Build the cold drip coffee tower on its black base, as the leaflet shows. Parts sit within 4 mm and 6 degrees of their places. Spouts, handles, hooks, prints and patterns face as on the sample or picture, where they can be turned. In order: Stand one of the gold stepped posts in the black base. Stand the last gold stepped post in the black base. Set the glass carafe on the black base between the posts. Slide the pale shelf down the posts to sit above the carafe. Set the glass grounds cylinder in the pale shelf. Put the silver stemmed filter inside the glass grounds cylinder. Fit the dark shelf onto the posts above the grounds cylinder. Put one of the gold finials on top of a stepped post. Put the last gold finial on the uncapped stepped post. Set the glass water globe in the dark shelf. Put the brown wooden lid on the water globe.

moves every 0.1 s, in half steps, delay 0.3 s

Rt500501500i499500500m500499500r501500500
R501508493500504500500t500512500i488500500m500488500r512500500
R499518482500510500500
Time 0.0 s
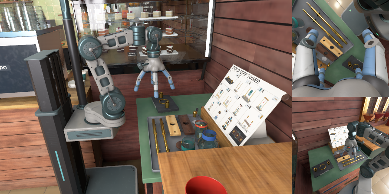C524 R508594490500600500494500600160t500407658i593500658m500593658r407500658e440537467

R498530471500516500500t500511499i489500499m500489499r511500499
R498536464500518500500t500510499i490500499m500490499r510500499
R500540463500520500500t500511500i489500500m500489500r511500500
R500542463500522500500t500513500i488500500m500488500r512500500
R498544464500522500500t500513500i488500500m500488500r512500500
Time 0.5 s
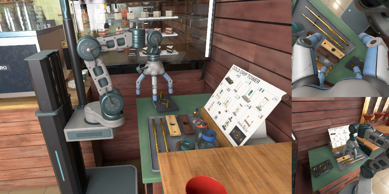C524 R508599485500600500502500600141t500420657i580500658m500580658r420500658e439537466

R498542464499522498500t500512500i488500500m500488500r512500500
R499542466499522498500t500512500i488500500m500488500r512500500
R500542468500522500500t500512500i488500500m500488500r512500500
R500544468500522500500t500512500i488500500m500488500r512500500
R499544469500522500500t500512500i488500500m500488500r512500500
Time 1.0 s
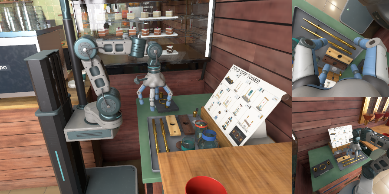C524 R508610476500600500522500598105t500439657i563500658m500563658r437500658e437537467

R498544471499522498500t500512500i488500500m500488500r512500500
R499544473499520498500t500512500i488500500m500488500r512500500
R499544473498520501500t500512500i488500500m500488500r512500500
R499544473500522500500t500512500i487500500m500487500r513500500
R501546477500522500500t500505500i487500500m500487500r513500500
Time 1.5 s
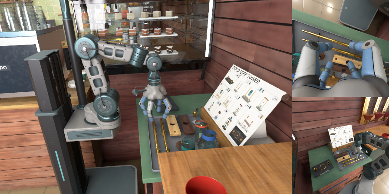C524 R507622468500600500541499591069t500458657i546500658m500546658r454500658e438536467

R500546479499522498500t500505500i494500500m500494500r506500500
R499548482499522498500t500503500i494500500m500494500r506500500
R498548485500522500500t500505499i493500498m500494498r506500498
R500544491500518500500t500513495i481500492m500481492r519500492e529498486
R500536496500512500500t500500501i499500500m500499500r501500500e522500483
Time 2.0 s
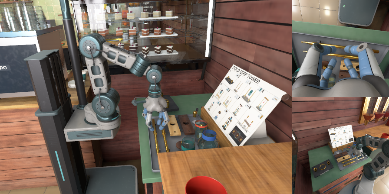C524 R507633462500600500556500583041t500470658i530500658m500530658r470500658e443535467

R499522498499506498500t500497502e512500489
R500510500e504500495
Re501500497
Rt500499500
hold
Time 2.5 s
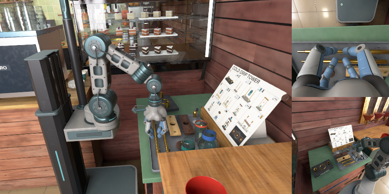C524 R507643460500600500567500574031t500475658i524500656m500525656r475500657e450535465

hold
R500514500
R500528500
R500532500e524506489
R500526500e519506489
R500514500500500500500e510504494
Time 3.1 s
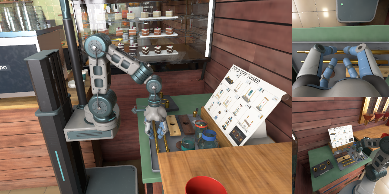C524 R507644460501600500567500574034t500473658i527500657m500527657r473500657e451535465

R501506502
hold
hold
hold
Rt500506499i495500500m500495500r505500500
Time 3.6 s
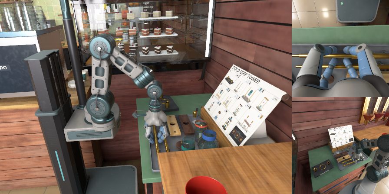C524 R507650460500600500567500574034t500473658i527500657m500527657r473500657e455536463

hold
Rt500506500i495500500m500495500r505500500
Rt500504500i495500500m500495500r505500500
Rt500504500i495500500m500495500r505500500
Rt500499500i495500500m500499500r501500500
Rt500503499i496500498m500496498r504500498
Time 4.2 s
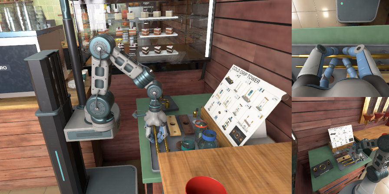C524 R507650460500600500567500574025t500479657i522500657m500523657r477500657e455536463

Rt500507497i490500495m500489495r511500495
Rt500512494i485500491m500483491r517500491
Ri484500491m500483491r517500491
R500490500i485500492
R501472502499498498500
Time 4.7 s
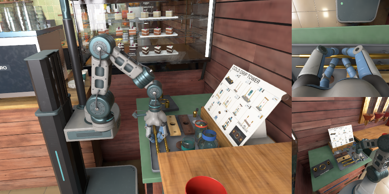C524 R507650460500600500567500574021t500481657i519500658m500520658r479500658e455536463

R509454509496490493500
R522440520493480488500
R536436532489472485500
R548440540488468484500
R553446546489466481500
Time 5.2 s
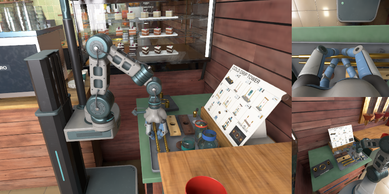C524 R508645460502600499565499576018t500482656i518500657m500519657r481500657e450535463

R554450548491466480500
R553452550491468480500
R554456552491468480500
R555458554491468480500
R553458553493468479500
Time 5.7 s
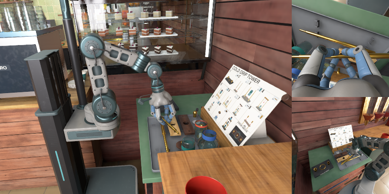C524 R520629471520598493541499591018t500482656i518500657m500519657r481500657e444535465

R551460554493468479500
R549462555493466479500
R548462558495466478500
R546462557495468478500
R543462556496468477500
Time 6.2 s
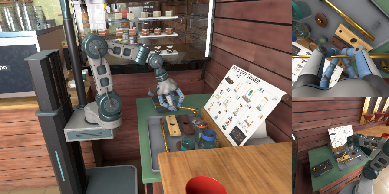C524 R535618484539592494513501599018t500482656i518500657m500519657r481500657e446535466

R541464557496468477500
R537462557496468477500
R534462561496466477500
R528462562499466478500
R525462562499468478500
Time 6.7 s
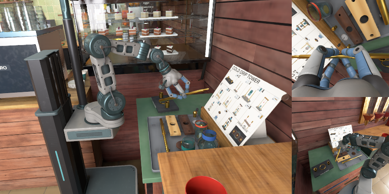C524 R547608500557582504483507598018t500482656i518500657m500519657r481500657e448535467

R521462562499468478500
R516464566499466478500
R511464565501466477500
R508464564502468478500
R504466564502468478500
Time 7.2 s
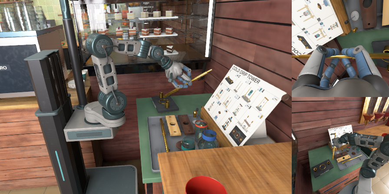C524 R555598517569569521457515589018t500482656i518500657m500519657r481500657e450535468

R498466565503468477500
R492468564503466477500
R488470564503466477500
R484474562503468477500
R478476563506468478500
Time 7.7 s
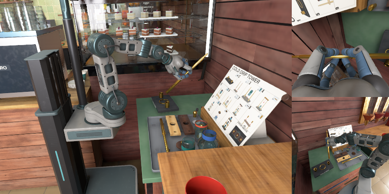C524 R557588535572555543437526573018t500482656i518500657m500519657r481500657e451535469

R473480563506468478500
R471482560506466478500
R466486558507466480500
R464490554507468480500
R459496553507468480500
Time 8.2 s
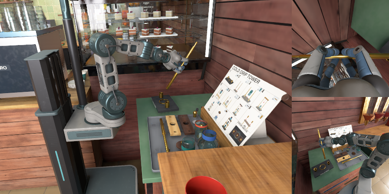C524 R552581552565539565424538554018t500482656i518500657m500519657r481500657e453535470

R456500552507468480500
R456506548507468480500
R454510544507466480500
R453514542510466481500e550516516
R453518540511468482500
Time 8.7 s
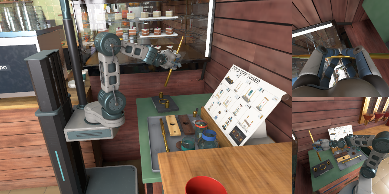C524 R541578567549523584420550533018t500482656i518500657m500519657r481500657e459535473

R453526535511468482500
R459532532511468482500
R469534522511472482500t500508496m499484492
R478536514510476485500
R482538508508478489500e500612500
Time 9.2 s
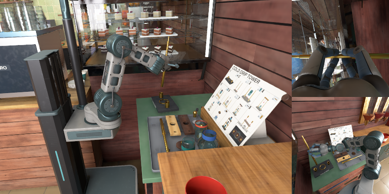C524 R528582579526510596423562514018t500482656i518500657m500519657r481500657e472539478

R487540505505484493500e497592502
R492538502e497558504
R499526503e497532504
hold
Rm499484492
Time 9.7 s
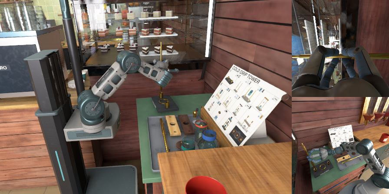C524 R522591582506500600429570504018t500482656i518500657m500519657r481500657e479559481

Rm499484492
Rm499484492
Rm499484492
Rm499484492
R502502499m499484492
R503502501m499484492
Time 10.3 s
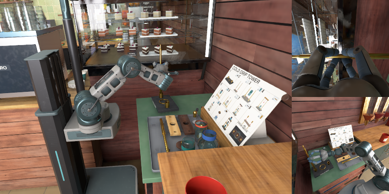C524 R522594583505500600429571504018t500482656i518500657m500519657r481500657e478563481

R503504501m499484492
R501504502m499484492
R501508502m499484492
R500514500m499484492e501514502
R500516500m498484492e497522502
Rm498484492
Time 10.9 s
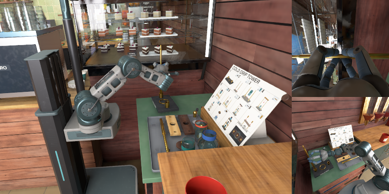C524 R522595583505500600429571504018t500482656i518500657m500519657r481500657e479563482

Rm498484491
Rm498484492
Rm498484492
Rt500508497i486500493m498485493r515500493
R500508500t500506498i488499494m498487494r513499494
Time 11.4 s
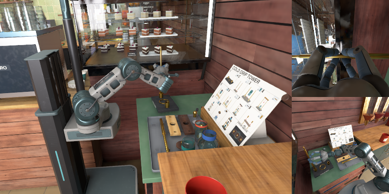C524 R522598583505500600429571504018t500482656i518500657m500519657r481500657e479566482

R500518500499500498500i490499495m498488494r512499494e497520502
R498524501t500505498m498489495r511499495e497528504
R497524499i491499496m498490495r510499495e495532503
R500522500m498490495e495528503
R500522500t500504498i492499496m498490495e495528503
R498514501i492499496m498490495r509499495e497514502
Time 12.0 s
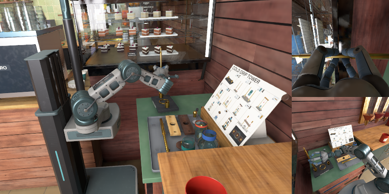C524 R522601583505500600430571503019t500481657i518500657m500519657r481500657e478569482

Ri492499496m498491496r509499496
Ri492499496m498491496r509499496
Ri492499496m498491496r509499496
Ri492499497m498491496r509499496
R502502499t500503499i495500498m499495498r506500498
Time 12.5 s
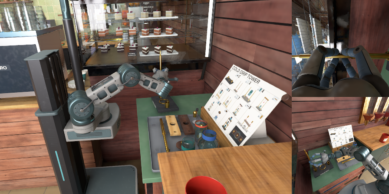C524 R522605583505500600430571504019t500481657i519500657m500519657r480500657e477574483

R501502497t500501500i499500500m500499500r501500500
Rt500498500i502500500m500502500r498500500
R501502497t500496500i504500500m500504500r496500500
R501502497t500491500i508500500m500508500r492500500
R500500496502500499500t500491500i510500500m500509500r491500500
R499498489t500494500i507500500m500506500r495500500
R499498478t500498500i503500500m500502500e489506488
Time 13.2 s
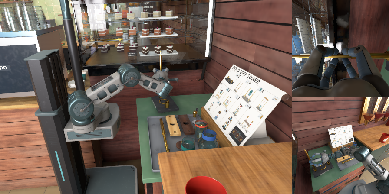C524 R522605583505500600430571503025t500478657i522500657m500522657r477500657e477574483

R502498458498504501500e477502479
R508500432493514508500
R519502411491524517500
R532502406490530519500
R546504410490532519500
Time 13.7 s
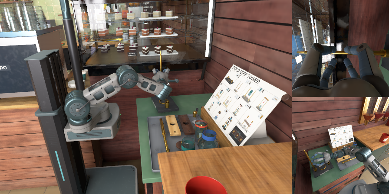C524 R522605576508501600429571505039t500471657i529500657m500529657r471500657e475575480

R550504417490532519500
R550506422491532521500
R549506427491532521500
R548506430489532522500
R543504430491532521500
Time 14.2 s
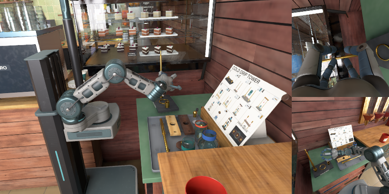C524 R533606553534513593422559521039t500471657i529500657m500529657r471500657e463565470

R542502431491534521500
R537504431492534523500e471464493
R532502434494534522500e476460493
R529502433494532522500e474466494
R525504433494532522500
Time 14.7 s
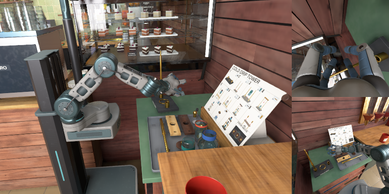C524 R546608534555528578420545540039t500471657i529500657m500529657r471500657e455556467

R520504434494534522500
R517504436494534522500
R512504436497534523500
R508506436497532523500
R504506438497532523500
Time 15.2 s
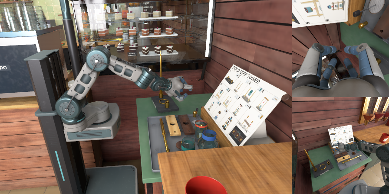C524 R553610515569544558428532561039t500471657i529500657m500529657r471500657e449549465

R501506440497534523500
R495508441499534523500
R490510441499532523500
R487510443499532523500
R482512448499532523500
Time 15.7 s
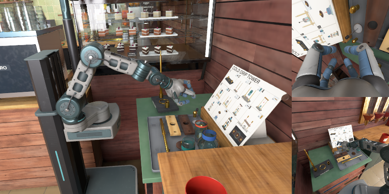C524 R554612498572560535444520580039t500471657i529500657m500529657r471500657e443544466

R477512451501532522500
R474516453501534522500
R471516457501534522500
R470516462501532522500
R468518463504532523500
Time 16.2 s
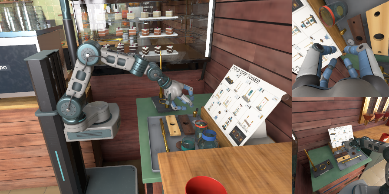C524 R549615483566574516467510594039t500471657i529500657m500529657r471500657e440542466

R466518464504532523500
R465518467504532523500
R466520468505532522500
R466522471505532522500
R466522471505532522500
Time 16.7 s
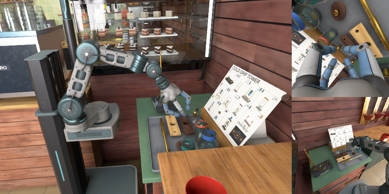C524 R540620472552586500495503600039t500471657i529500657m500529657r471500657e439541466

R467522475505532522500
R466524476507532521500
R467526477507530521500
R468528479509530520500e516512496
R471528482509530520500e517516497
